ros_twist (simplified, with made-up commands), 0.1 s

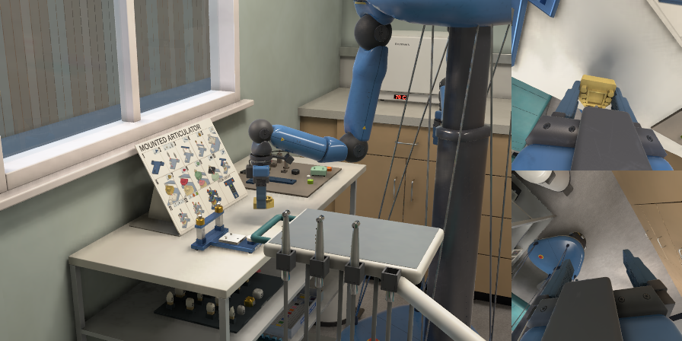R 319 -456 883, 0 0 -100, 0 -100 0, 94. L 184 565 870, 1 -1 -100, 81 -59 1, 58. Base. Camera -1419 1698 1563, 79 -55 -29, -57 -82 -1

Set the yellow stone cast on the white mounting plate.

right_twist: {linear: {x: 0.000, y: 0.000, z: 0.000}, angular: {x: 0.00, y: 0.00, z: 0.00}}
right_gripper: {position: 0.094}
left_twist: {linear: {x: -0.113, y: 0.208, z: -0.006}, angular: {x: -0.01, y: 0.02, z: -0.51}}
left_gripper: {position: 0.051}
cmd_vel: {linear: {x: 0.000, y: 0.000}, angular: {z: 0.00}}
